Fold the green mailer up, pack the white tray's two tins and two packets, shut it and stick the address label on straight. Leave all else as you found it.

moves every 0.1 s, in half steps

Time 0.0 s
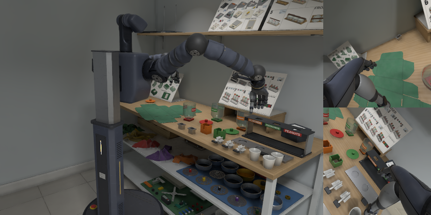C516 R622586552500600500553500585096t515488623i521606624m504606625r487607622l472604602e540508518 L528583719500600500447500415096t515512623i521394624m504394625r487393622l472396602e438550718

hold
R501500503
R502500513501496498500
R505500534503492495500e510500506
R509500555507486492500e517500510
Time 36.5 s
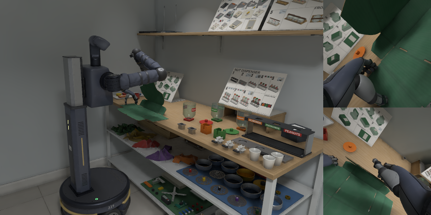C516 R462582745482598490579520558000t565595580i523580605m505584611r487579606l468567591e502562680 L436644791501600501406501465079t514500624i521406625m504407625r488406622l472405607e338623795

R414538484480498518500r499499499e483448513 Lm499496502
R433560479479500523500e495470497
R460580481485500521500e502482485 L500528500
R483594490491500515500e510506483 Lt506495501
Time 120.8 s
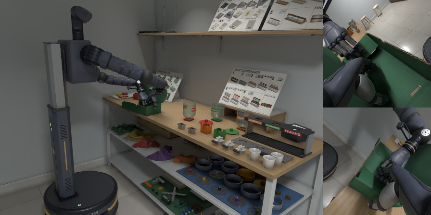C516 R485632721500600501431499572065t515507624i521587626m504587625r487587621l472589609e480561636 L465644750502600500451501587075t516500624i521409625m504410625r488408622l473406608e379583764

R503504502i500499500m500499501
hold
Rt500504500i500497500m500500501r500496500l500498500
R507514500t500505500i500496500m500501500r500495500l500497500
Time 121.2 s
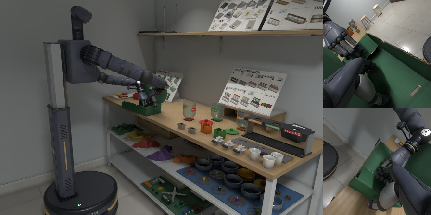C516 R485632721500600500431500572064t515508625i521586626m504587626r487586621l473588610e480561636 L465644750502600501451501587075t516500624i521409625m504410625r488408622l473406608e379583764

R510524495i500496500r500495500l500497500
R511526493t500504500i500501500r500495500l500496500
R510526495t500504500r500495500
R509528493t500504500r500500501l500497500
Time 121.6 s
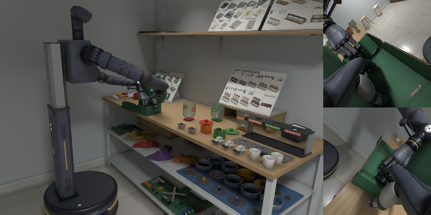C516 R487636720500600500431500572059t515513625i521586626m504588626r487580621l473583610e479563637 L465644750502600501451501587075t516500624i521409625m504410625r488408622l473406608e379583764

R510526492t500504500r500501500l500497500
R510518495t500503500l500497500
Rt500503500l500497500
R507506500t500503500r500500501l500497500
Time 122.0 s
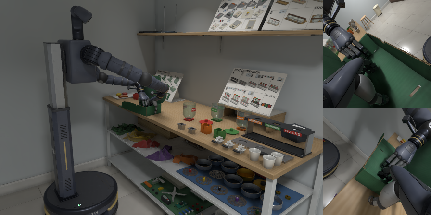C516 R488639718500600501431500572055t516517625i521586626m504588626r487583621l473579610e478564636 L465644750502600501451501587075t516500624i521409625m504410625r488408622l473406608e379583764

R507504500t499503500l500497500
R507504500t499503500l500497500
R508504498t500503500r500500499l500502500
Rt500503500
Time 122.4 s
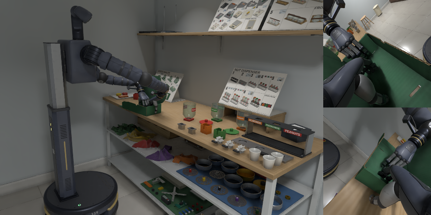C516 R488640718500600500431500572052t515521625i521587626m504588626r487584622l473578610e478564636 L465644750502600501451501587075t516500624i521409625m504410624r488408622l473406608e379583764

R507504497t500503500
Rt500503500i500501500l500501500
R507502500t500503500r500499501l500501500
Rt500503500l500501500
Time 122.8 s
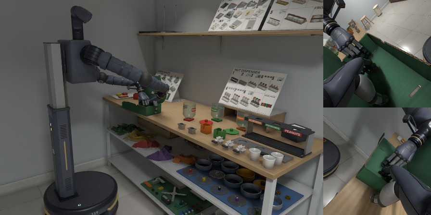C516 R489640717500600500431500572049t515524625i521588626m504589626r487586621l473581610e478564636 L465644750502600500451501587075t516500624i521409625m504410625r488408622l473406608e379583764

Rt500503500r500499500l500501500
Rt500503500r501500500l500501500
Rt500503500
Rt500503500l500501500
Rt500503500i500501500r499500500
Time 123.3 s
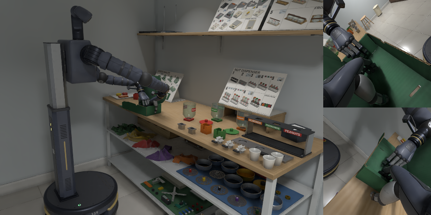C516 R489640717500600500431500572045t515529625i521589625m504589626r488587622l473583609e478564636 L465644750502600500451501587075t516500624i521409625m504410624r488408622l473406608e379583764

Ri500501500l500501500
Rt500502500
Rt500502500m500500499l500501500
hold
R504504500l500501500
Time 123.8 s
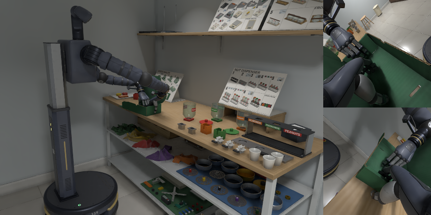C516 R489640717500600500431500572043t516532625i521590625m504590625r487588622l473584609e478564636 L465644750502600501451501587075t516500624i521409625m504410624r488408622l473406608e379583764

Rt500500499i500498500m500499500r501500500l500502500
Rt501512495i500492500m500495500r501498500
Rt502524490i499484500m500491500r501496500l500501500
R504504500t503530485i499479499m500489499r500495500l500499500
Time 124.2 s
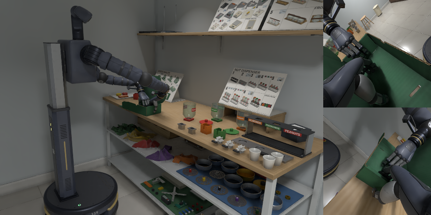C516 R489640717500600500431500572028t516543620i521585626m504586625r488586622l473586609e478564636 L465644750502600500451501587075t516500624i521409625m504410624r488408622l473406608e379583764

Rt503520490r500495500
Rt502516492i500481498m500491499r500495500
Rm500490499l500499500
Rt502517491i500481497r500495499
